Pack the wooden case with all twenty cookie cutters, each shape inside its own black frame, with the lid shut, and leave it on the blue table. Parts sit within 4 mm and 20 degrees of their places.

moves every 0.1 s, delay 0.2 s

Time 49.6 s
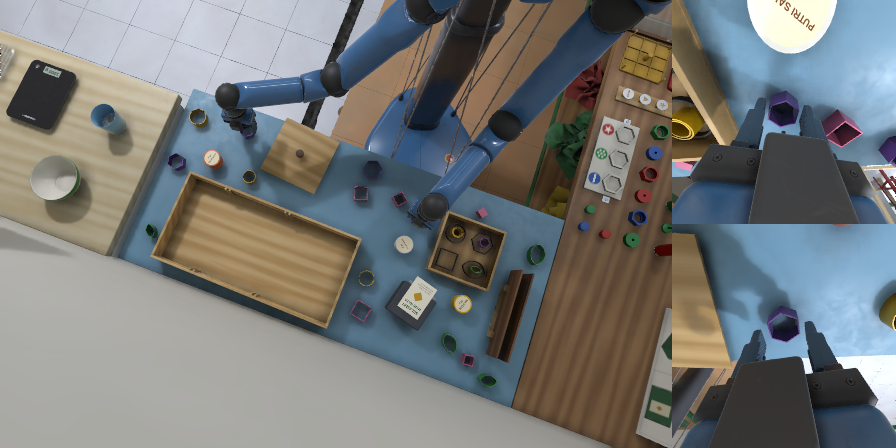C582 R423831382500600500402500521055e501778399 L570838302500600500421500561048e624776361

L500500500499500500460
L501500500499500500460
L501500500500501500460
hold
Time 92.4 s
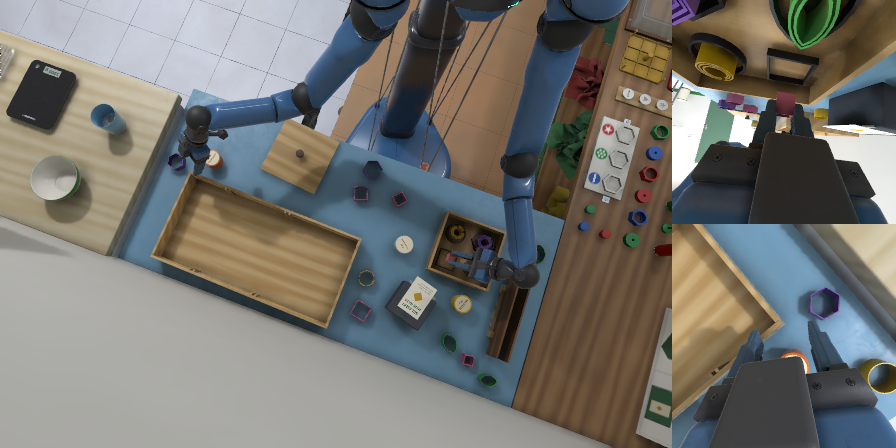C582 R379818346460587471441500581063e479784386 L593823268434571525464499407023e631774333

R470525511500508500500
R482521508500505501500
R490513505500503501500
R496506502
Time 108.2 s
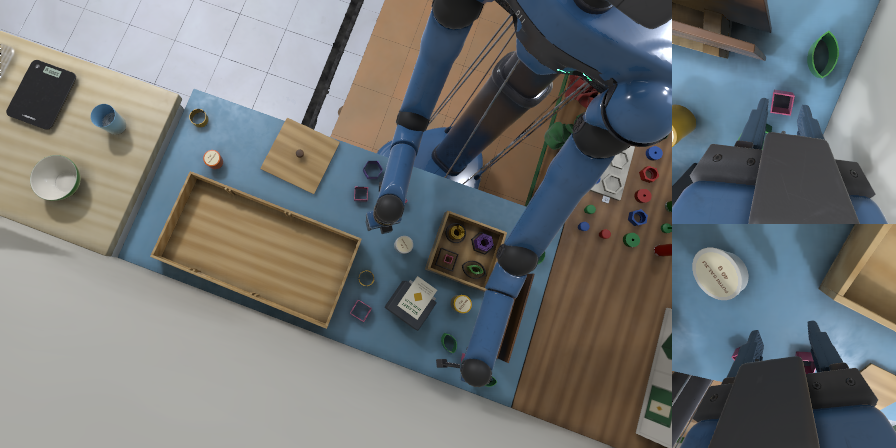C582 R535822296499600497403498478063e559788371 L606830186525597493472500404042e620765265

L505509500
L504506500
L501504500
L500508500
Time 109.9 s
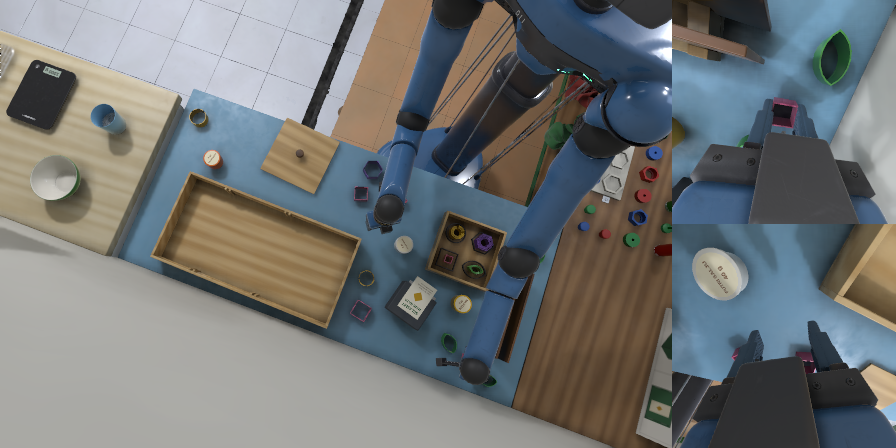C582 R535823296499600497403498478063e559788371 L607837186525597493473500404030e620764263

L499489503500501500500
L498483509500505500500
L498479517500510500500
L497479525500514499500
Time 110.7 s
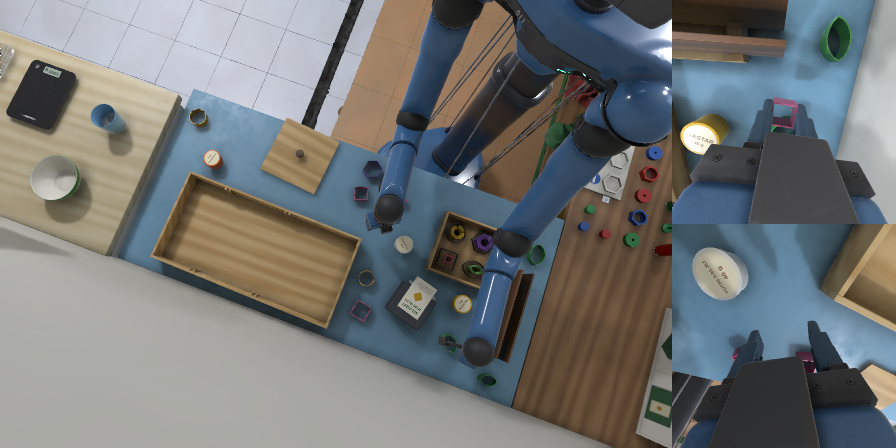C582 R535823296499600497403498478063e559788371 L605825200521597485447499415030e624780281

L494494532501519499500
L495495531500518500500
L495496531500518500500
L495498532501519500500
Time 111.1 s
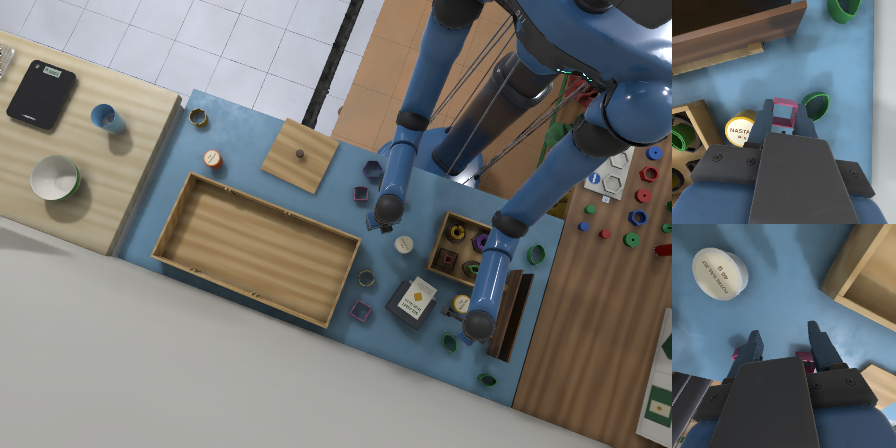C582 R535823296499600497403498478063e559788371 L603822212518597481427500431030e626786291

L495499532501519500500
L495500531500519500500
L494501531500518500500
L494501532500518500500
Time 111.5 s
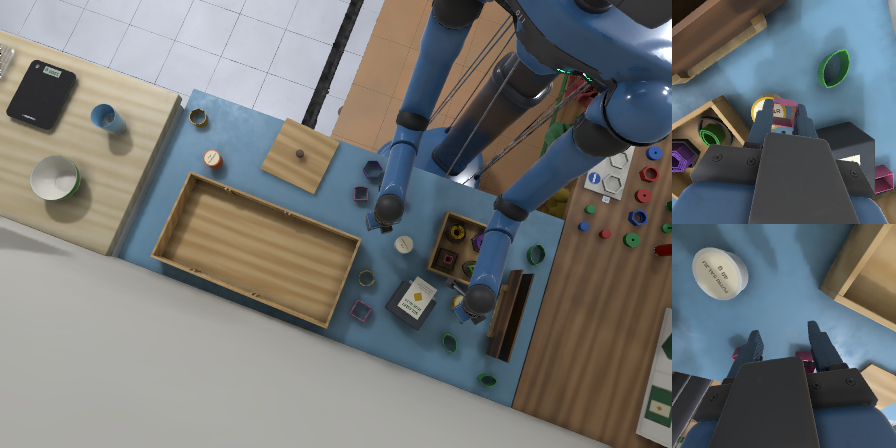C582 R535823296499600497403498478063e559788371 L601821226511597477411500455030e631791303

L495500532501519500500
L495500531501519500500
L494501532500519500500
L494502532500518500500
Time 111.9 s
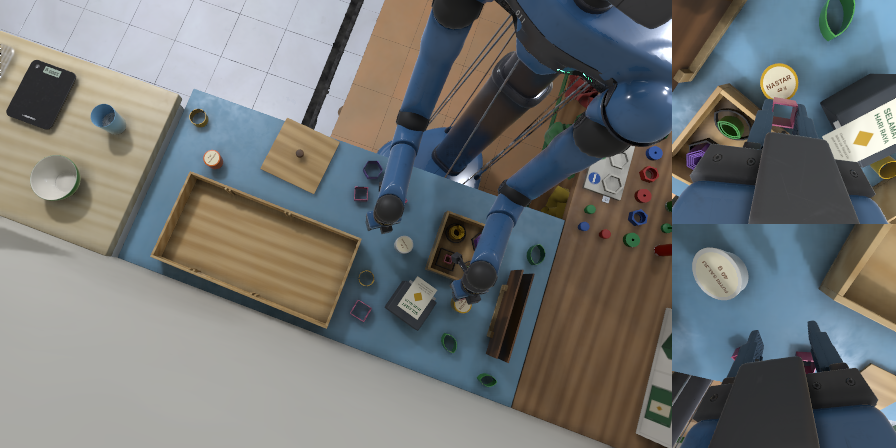C582 R535823296499600497403498478063e559788371 L598821240504597474402500482030e636795315

L494503532500518500500
L495504532500519500500
L495505531501518500500
L495505527501516500500
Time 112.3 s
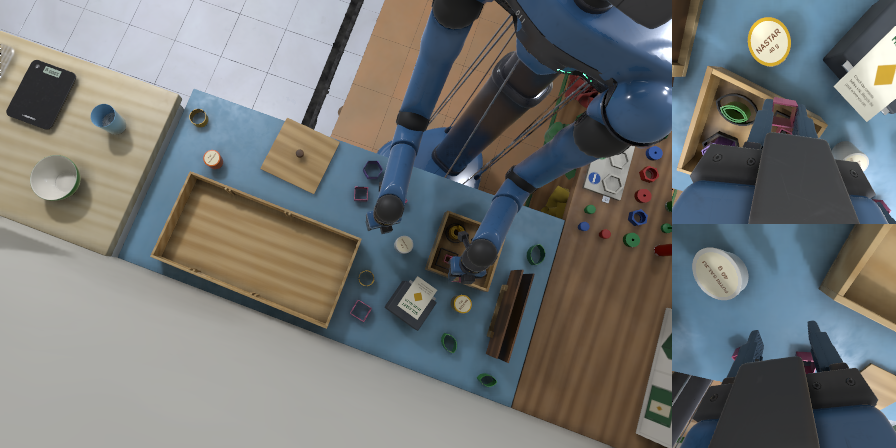C582 R535823296499600497403498478063e559788371 L596822254497596474401500511030e643796326

L496504523500513500500
L497503516500509500500
L498502509500506500500
L499500504
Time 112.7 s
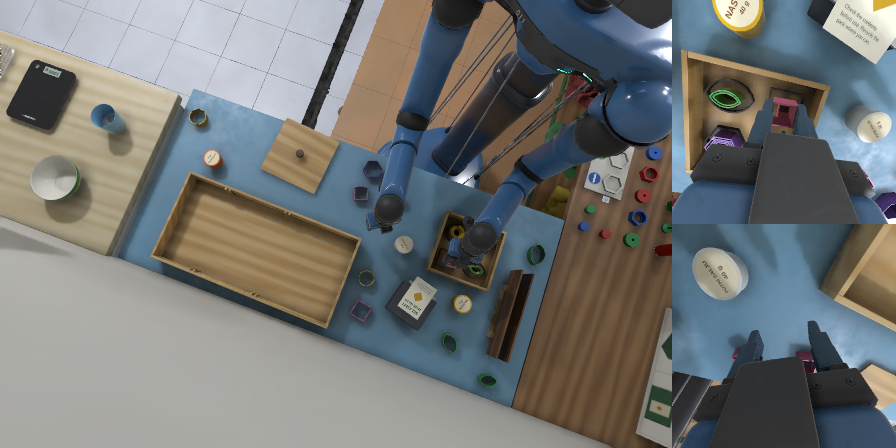C582 R535823296499600497403498478063e559788371 L594824265492596475406500533030e649796334

L500500501
hold
hold
L500505501501500500500
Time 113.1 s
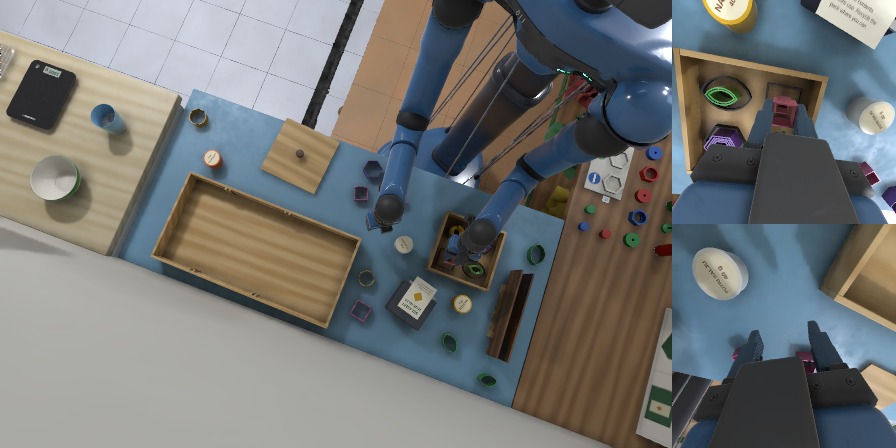C582 R535823296499600497403498478063e559788371 L593825267491597476407500536030e651796335

L500511501
L500515500
L500516500
L500515501
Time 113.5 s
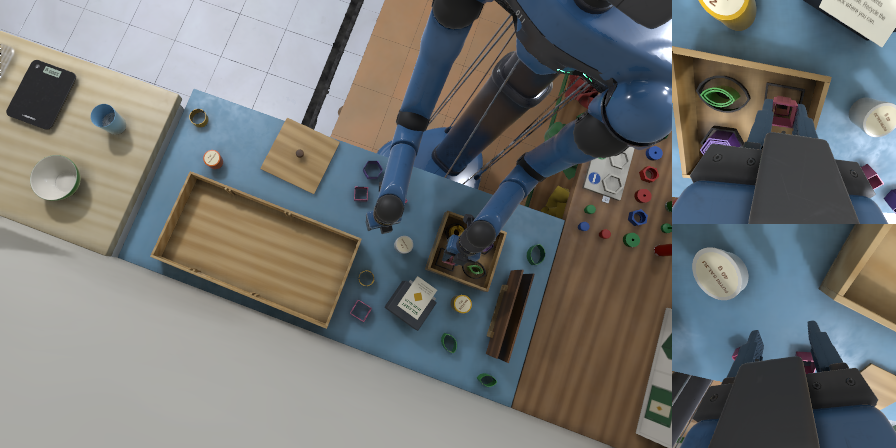C582 R535823296499600497403498478063e559788371 L593829267491597476407500536030e652796336

L501514501
L501510500
L500505500
hold
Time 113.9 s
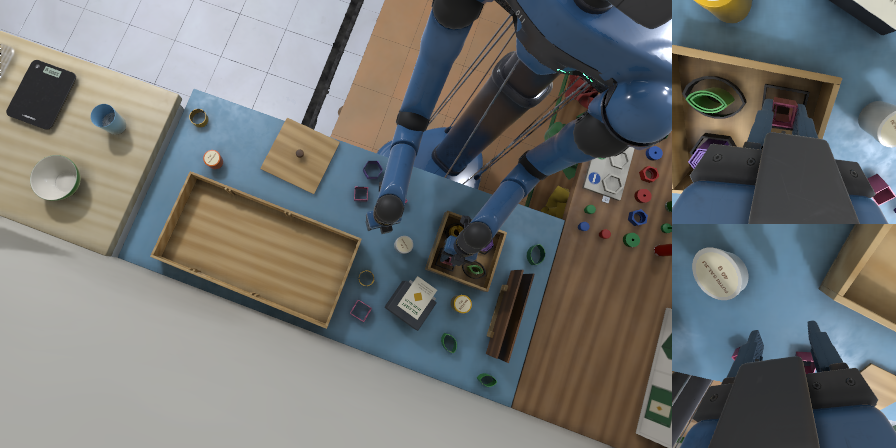C582 R535823296499600497403498478063e559788371 L594835267491597477407500536030e653795337

hold
L500500500500500500512
hold
hold
hold
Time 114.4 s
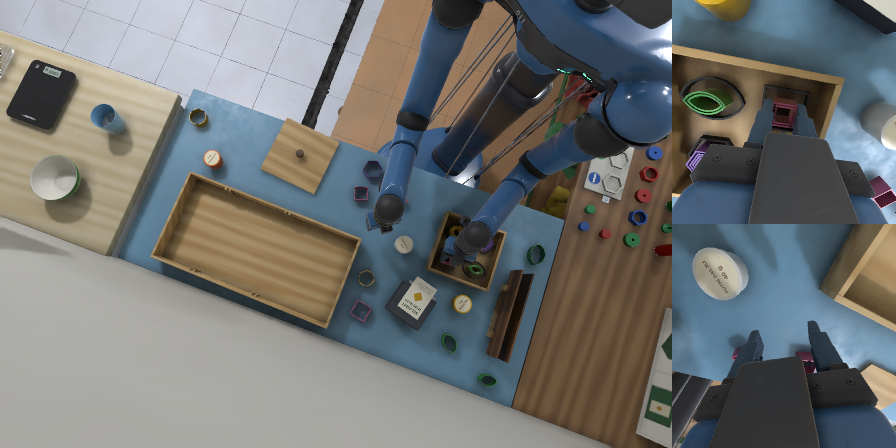C582 R535823296499600497403498478063e559788371 L594835267491597476407500536030e653795337

L500499500
L500494500
L500488500
L500477498
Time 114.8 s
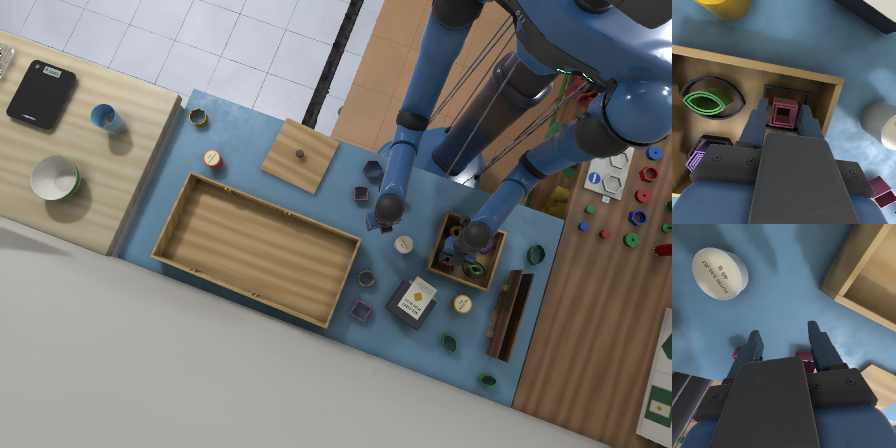C582 R535823296499600497403498478063e559788371 L594835267491597476407500536042e653795337

L502469492500499500500
L507473475500498500500
L512482458500497500526
L515489450501497500500
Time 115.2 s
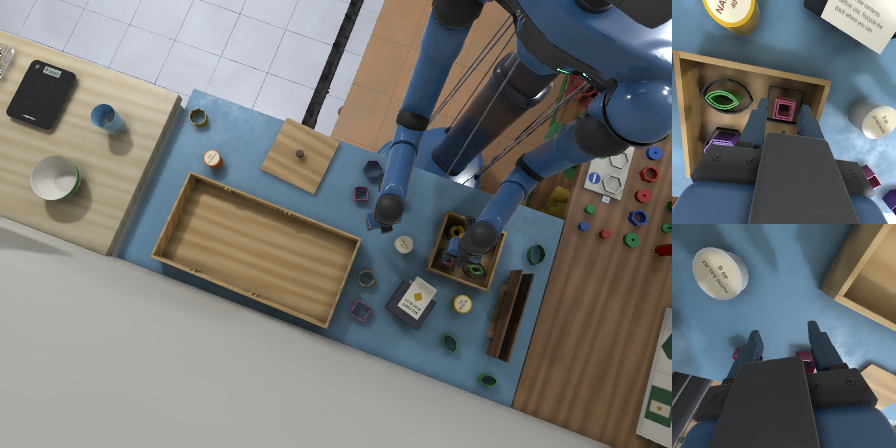C582 R536822296499600497403498478063e559788371 L594824264491597476407500536042e651796335

L515491448500496499500
L515491447499496499500
L515491448499496500500
L515491448500496500500
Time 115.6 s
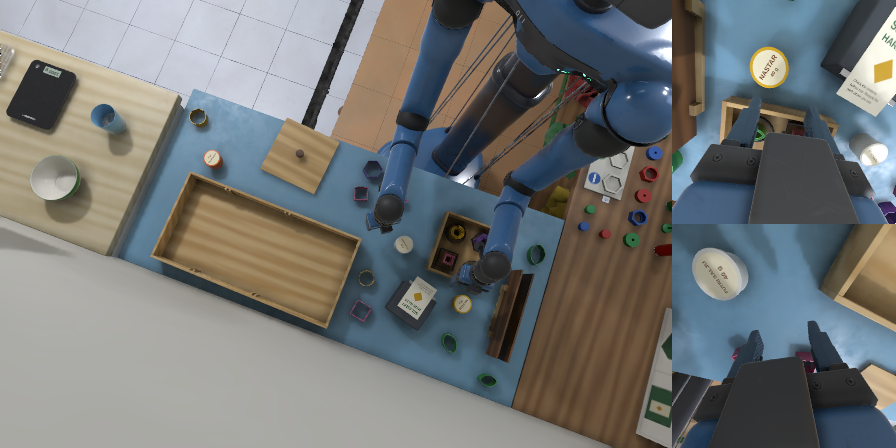C582 R535823296499600497403498478063e559788371 L600819242492597476405500531067e641796322

L515490448500497500500
L515490448499497500500
L515492448499496499500
L515493448499496499500
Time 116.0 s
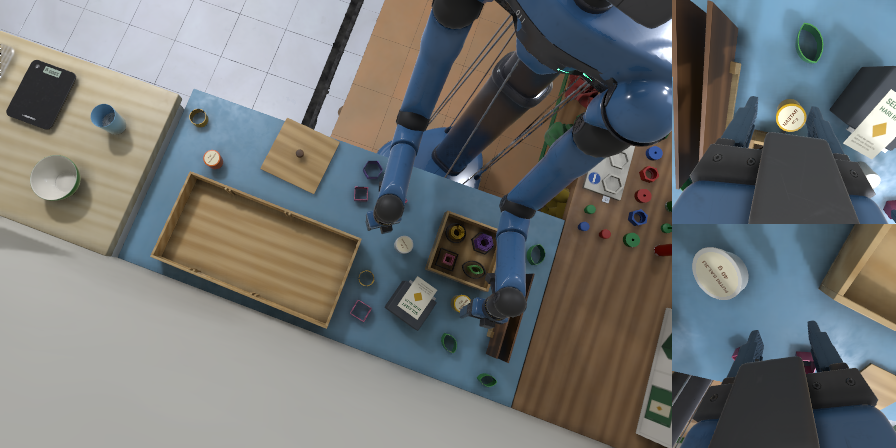C582 R535823296499600497403498478063e559788371 L607815219493597476403499526068e636792304

L515494448499496500500
L515498448499496500500
L514504449499496500500
L512518454499497500500
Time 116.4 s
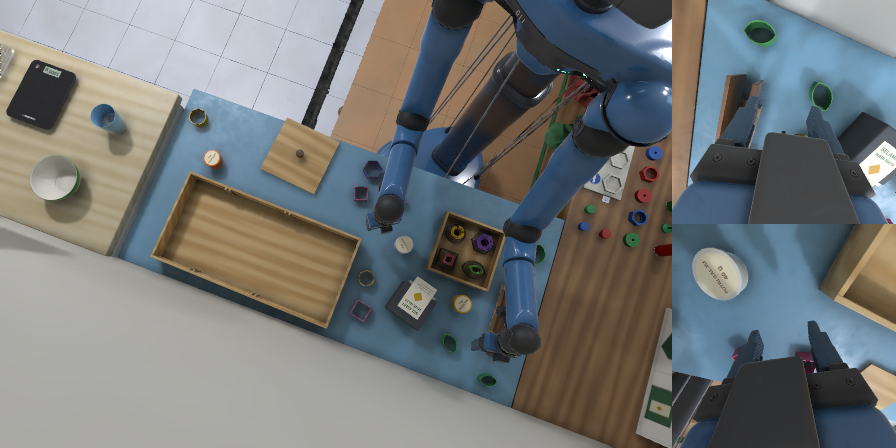C582 R535823296499600497403498478063e559788371 L614813196495597475402500520068e634785286

L511530460499497500500
L509533468
L506529475499499500500
L504521484499499500500
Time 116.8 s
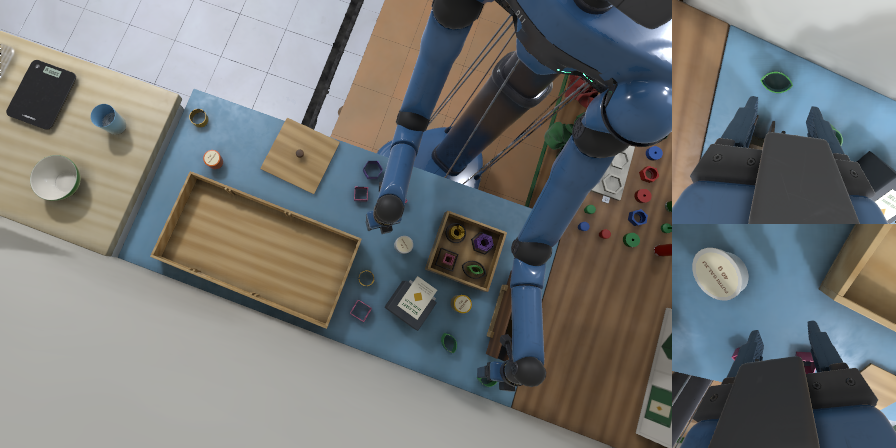C582 R535823296499600497403498478063e559788371 L619822176496597475401500515068e635775271

L502513491
L500506496
hold
hold
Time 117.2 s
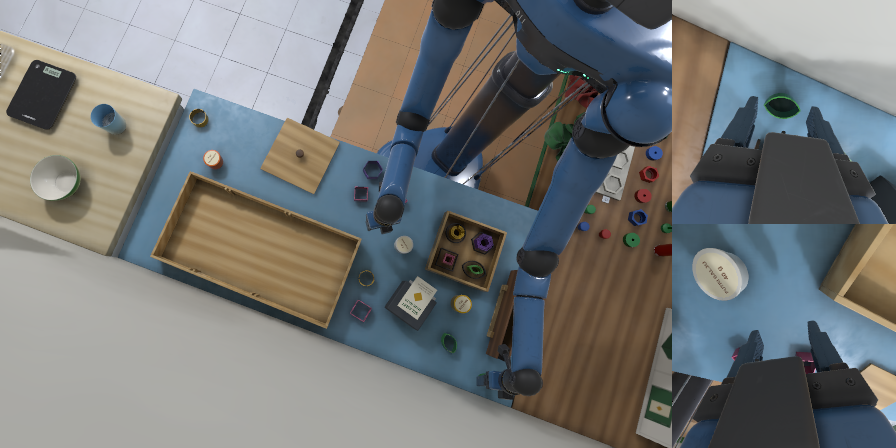C582 R535823296499600497403498478063e559788371 L621830170496597475401500514068e635768264

hold
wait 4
L500504501
L500509501500499500500
L500514501
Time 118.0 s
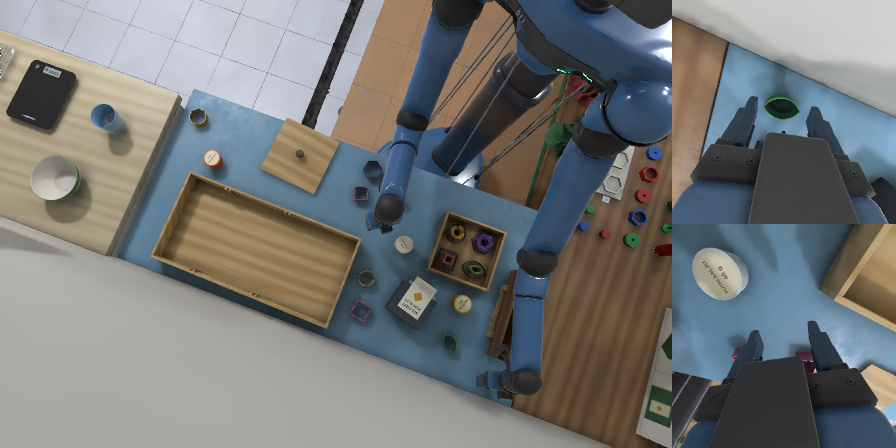C582 R535823296499600497403498478063e559788371 L621830170496597474401500514068e635768264

L500515501
L500511500
L500505500
hold
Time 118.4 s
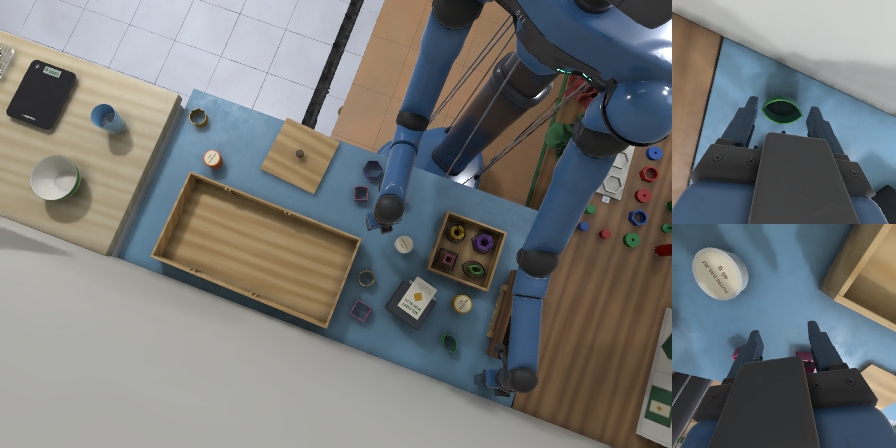C582 R535823296499600497403498478063e559788371 L621836170496597474401500513068e635768264

hold
L500499500500500500460
L500500500500500500460
L500500500500500500460
hold
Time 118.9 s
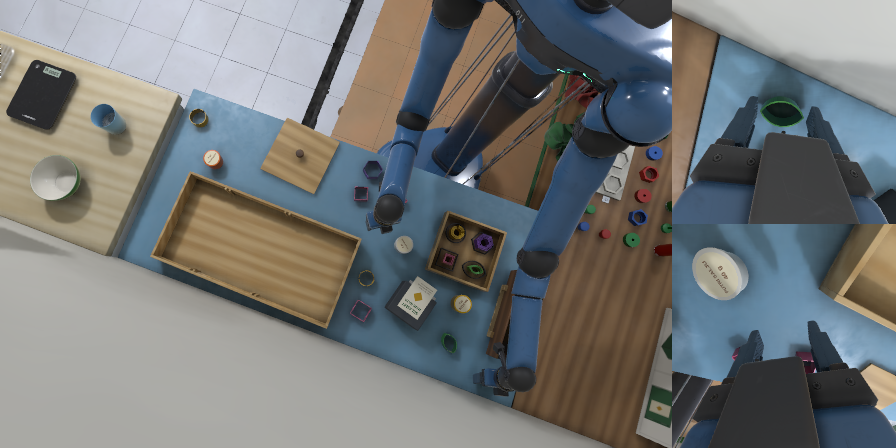C582 R535823296499600497403498478063e559788371 L621837170496597474401500513068e635768263

L501499500500500500460
L501499500500500500490
L500499500500500500490
R500497500499500500500 L500495500500500500490
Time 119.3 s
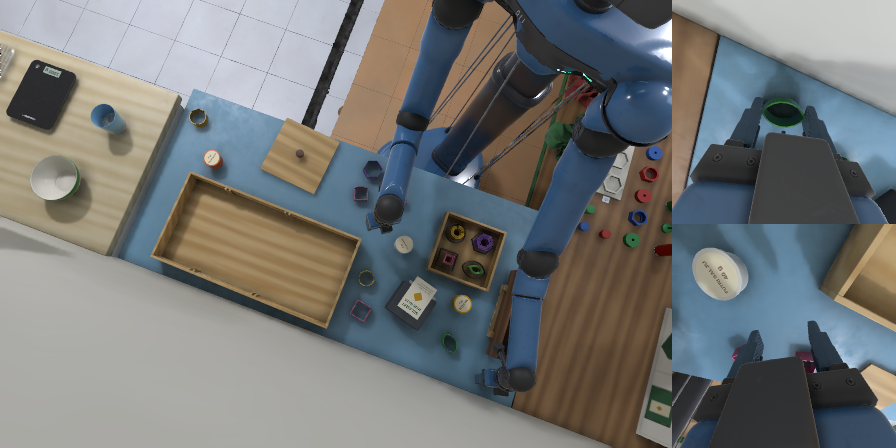C582 R535823296499600497403498478063e559788371 L621837170496597474401500513056e635768263

R500494500498500501500 L500490500
R500493500497500501500 L500481501
R500494500497500501500 L500473501
R500496500 L500464500
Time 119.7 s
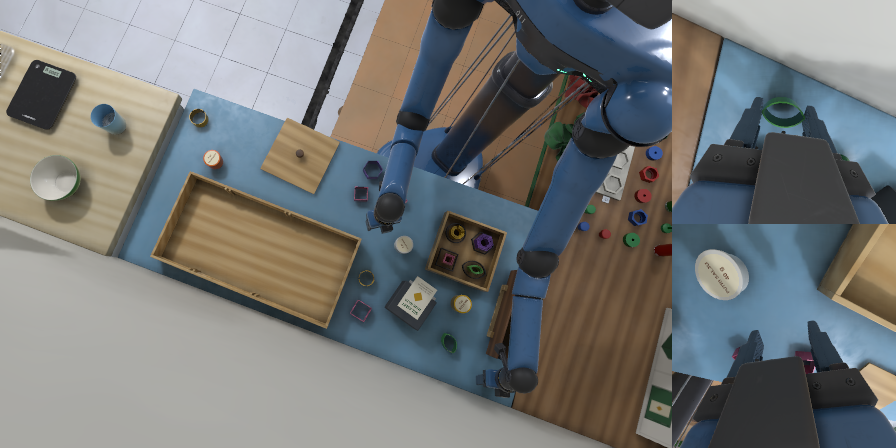C582 R535821296498600495403497478063e559788371 L621834170496597474401500513056e635768264

L500459500
L500462500
L500469500
L500479500
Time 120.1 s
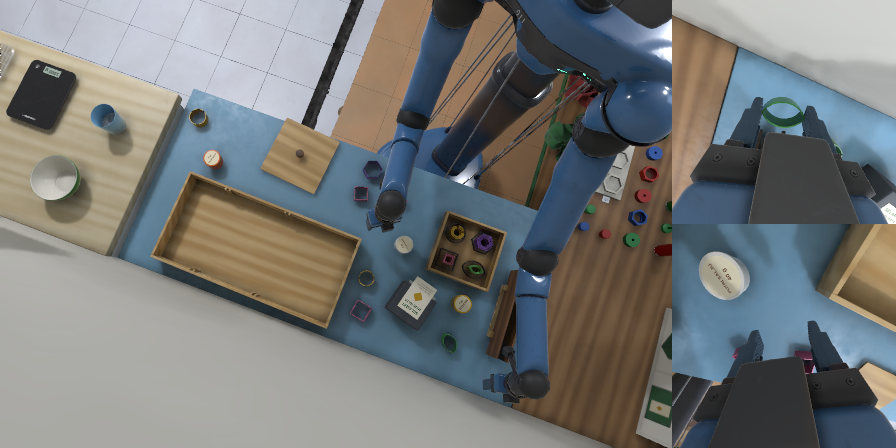C582 R535820296498600493403496478063e559789372 L621818170496596474401500513056e635769264

L500487500
L500494500
L500498500
hold
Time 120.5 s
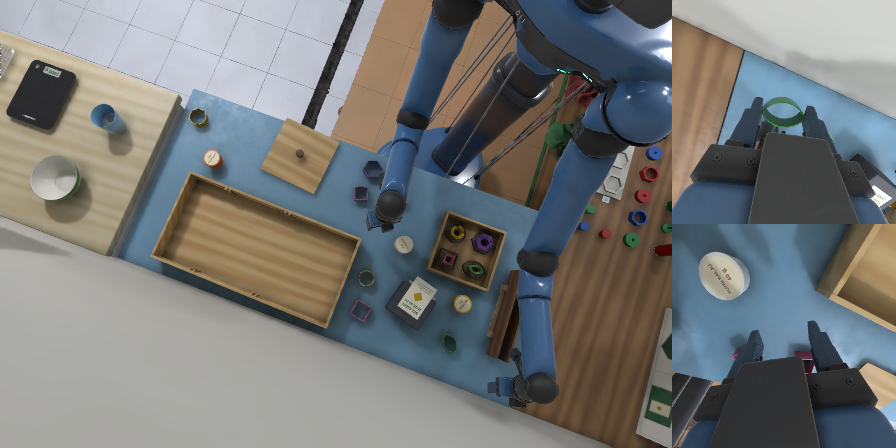C582 R535820296498600493403496478063e559789372 L621810170496597474401500513056e635767263

hold
B501497503
B504488514
R499500501 B508476530
B513465545
B517457556
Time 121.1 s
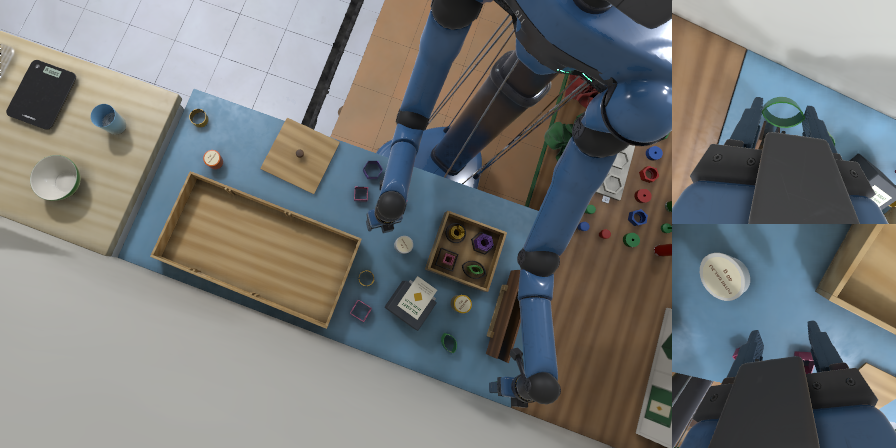C582 R536820295497600493403496476063e557789372 L623810171497597474401500512056e635767264

B519451563
B520447568
B521447569
B520451565
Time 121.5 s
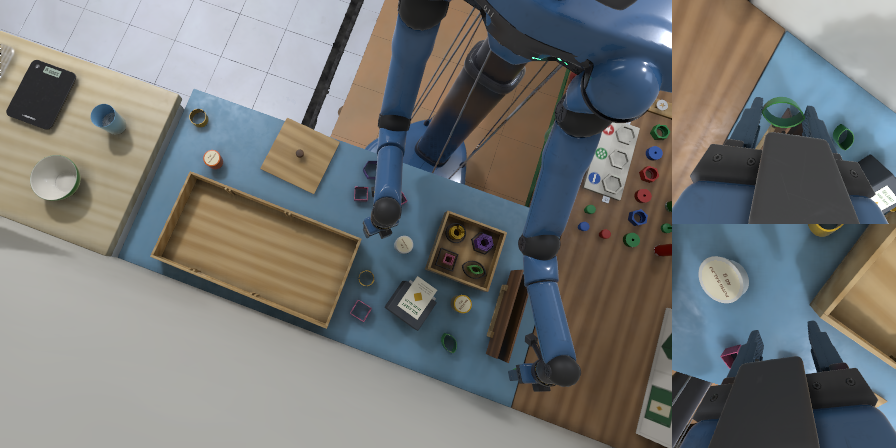C582 R532820290499600492408496461063e542789369 L639809182501597474400500495056e636767276

B517457557
B513465546
B509475533
B504487517
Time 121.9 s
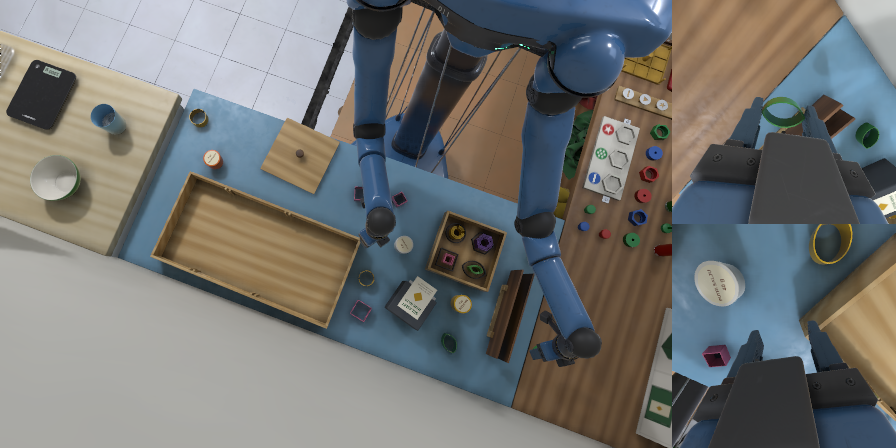C582 R530820283501600492418496443063e524789363 L656809198506597475403500476056e635767290

hold
hold
hold
hold
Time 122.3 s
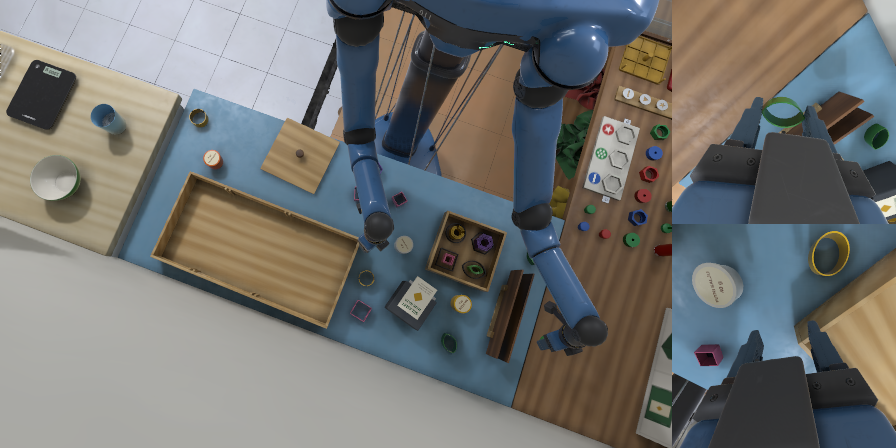C582 R529820281501600492421496438063e519789360 L661809204508597475405500470056e634767294

hold
hold
hold
hold
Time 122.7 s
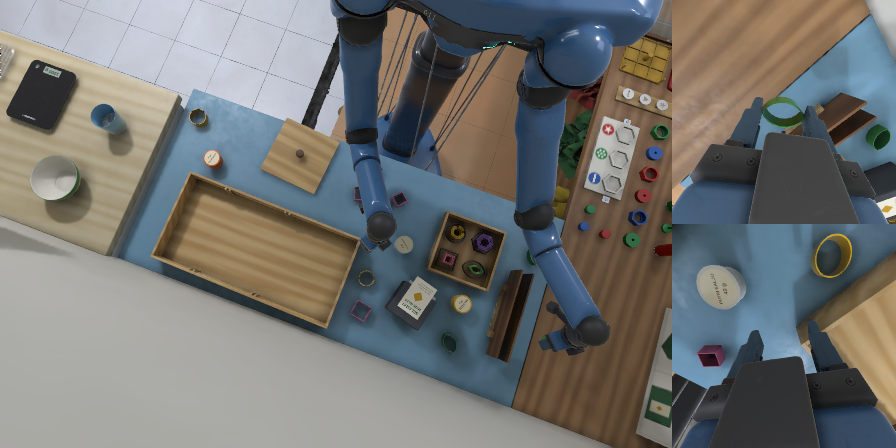C582 R530820281501600492421496438063e519789360 L662810204508597475405500470056e634767294

hold
R501500501500500500487 L500500501
R503499505499501499500 L496499505500502500500
R506499510498501499500 L490499511500504500500
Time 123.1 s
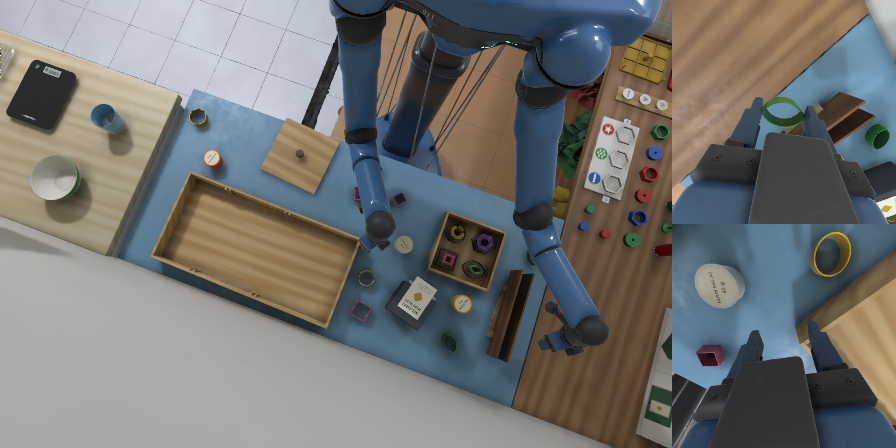C582 R530820281501600492421496438063e519789360 L661810204508597475405500470056e634767294

R513500520498502498500 L482498521500507500500
R520502530498504497500 L476499530500510500500
R526507538497505496500 L470499537500513500500
R529513542496506495500 L466500542500515500500
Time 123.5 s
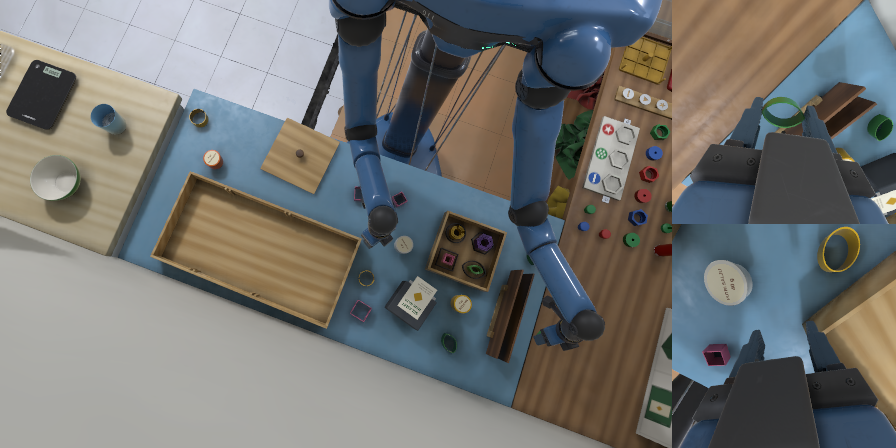C582 R533820286503599490420496440051e520791365 L657809209506597475403500476056e632772298

R530515543495506495500 L464500544501516500500
R530515542495505495500 L463500544501516500500
R526514538496505496500 L463503543501516500500
R522512531497504496500 L464508542501515501500
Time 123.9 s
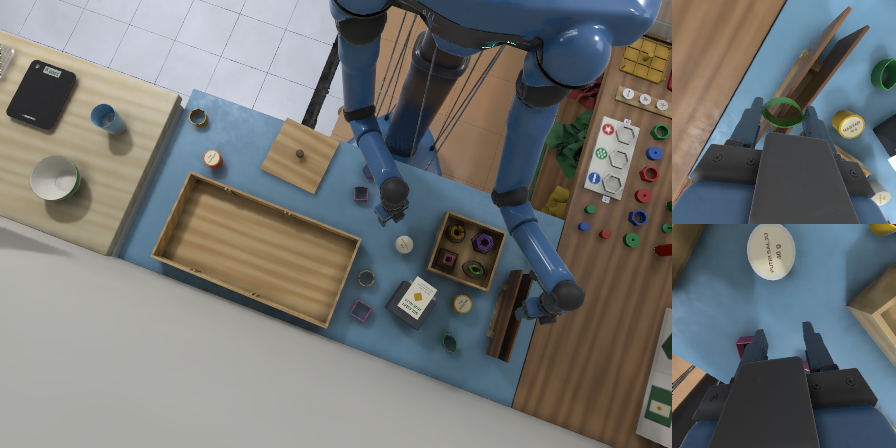C582 R546824303508598483415498447050e518795384 L643809226501596473400500497056e625784314

R516508521498503497500 L467517540501514501500
R509505513499502498500 L470526537500514500500
R504502506 L473528532500512500500
R501501502 L477525527500510501500
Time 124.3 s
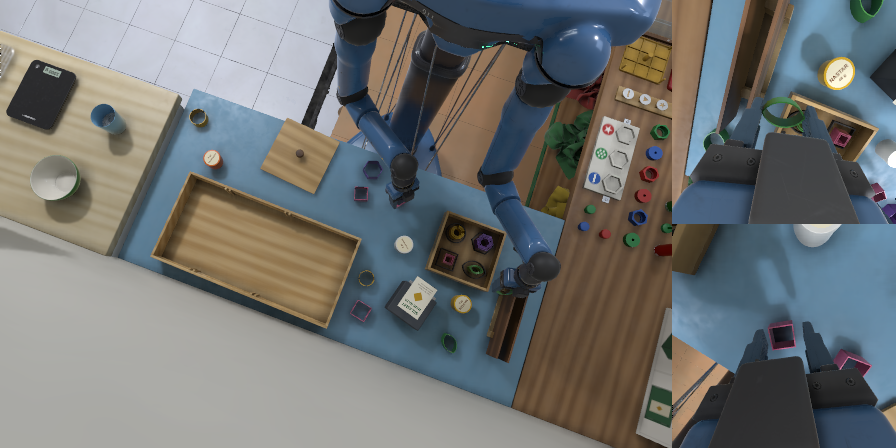C582 R556830317511597478412499453050e513796398 L628813245495597474402500520056e619792331

L484518519500507501500
L491510512500504500500
L496504506
hold
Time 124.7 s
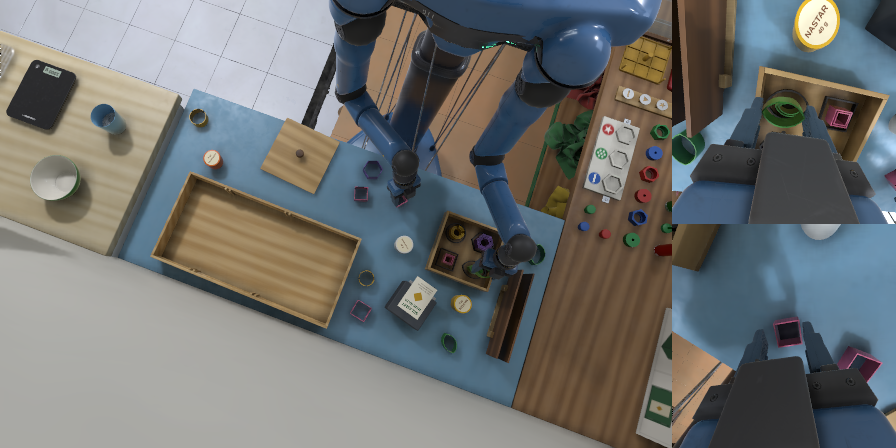C582 R557830319512597477411500454050e512796399 L618823257491596475406500534056e616795346

hold
L500500500
hold
R499502500 L499503500
R496506501 L497509501501500500500
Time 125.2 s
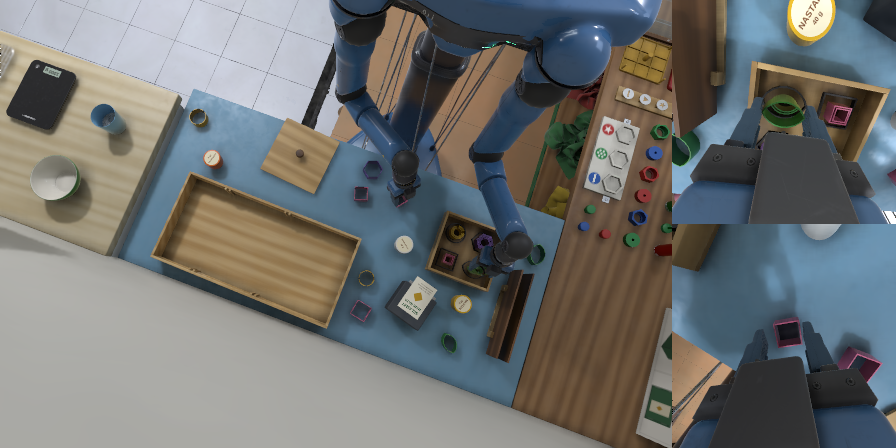C582 R557830319512597477411500453050e512796399 L617825258491596475407500536056e616796348

R495507502 L497510501
R498505501 L498506501
R500506501 L500506501
R500511501 L500510500
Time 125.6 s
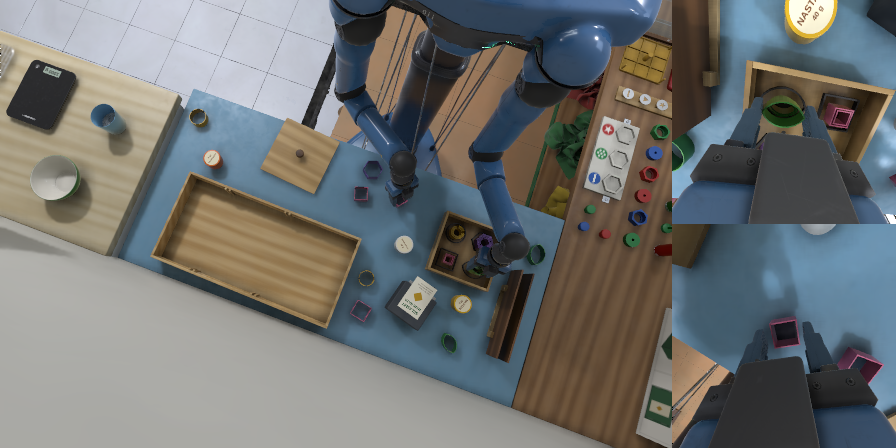C582 R555833319512597477411500454050e512796400 L616828259491597476407500536056e616796348

R500512500 L500513500
R500507500 L500514500
R500503500 L500511500
L500507500
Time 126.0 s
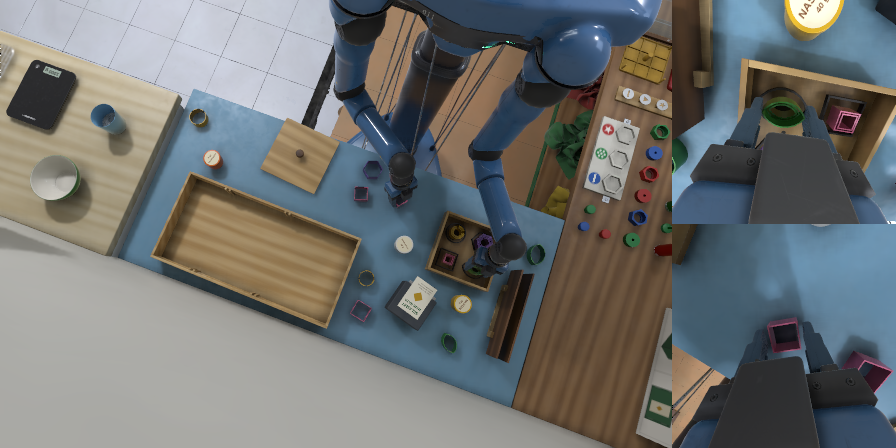C582 R555837319512597477411500453050e511796401 L616833259491597476407500536056e616796350

hold
hold
hold
hold
R500500500500500500460 L500500500500500500512
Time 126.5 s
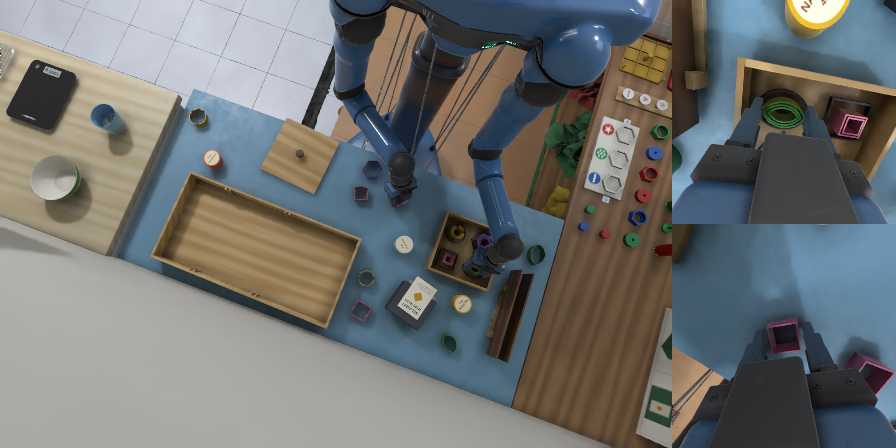C582 R555837319512597477411500453050e511796402 L616835259491597476407500536056e616796351

R500500500500500500460
R500499500500500500460
R500499500500500500460
R500500500500500500490
R500500500500500500490
R500497500500500500490 L500496500
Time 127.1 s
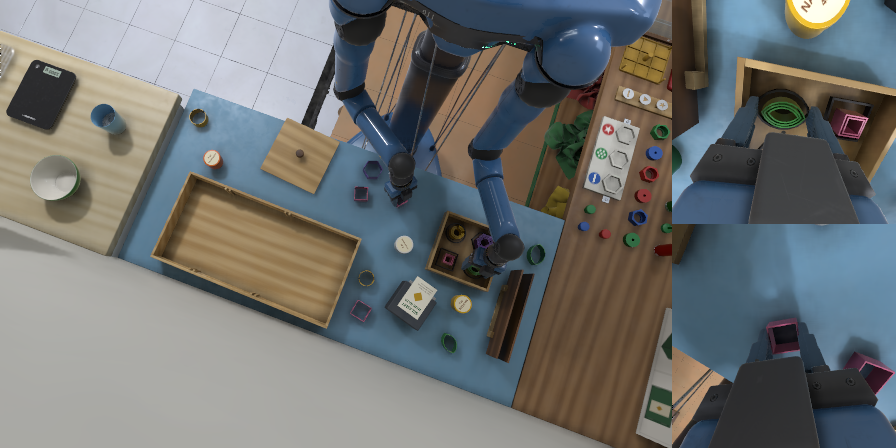C582 R555837319512597477411500453037e511796402 L616835259491597476407500536068e616796351

R499492499 L500490500
R497487493500499500500 L502480499
R495482483500497500500 L506467496500499499500
R492479471500494500500 L515463489502497498500
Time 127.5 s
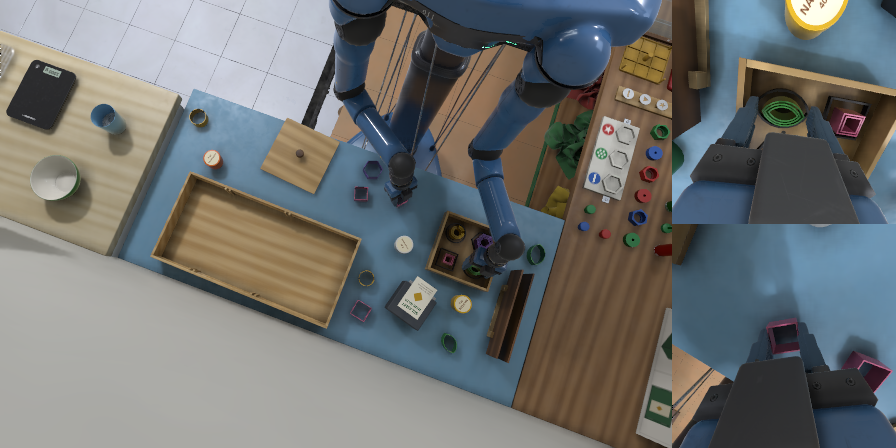C582 R555836319512597477411500453037e511796401 L616833259491597476407500536068e616796350

R490480460500492501500 L528468479504495496500
R491481454500490501500 L536475473504494495500
R494482451500489500500 L537482473504493495500
R501486450500488500500 L531488478504494496500
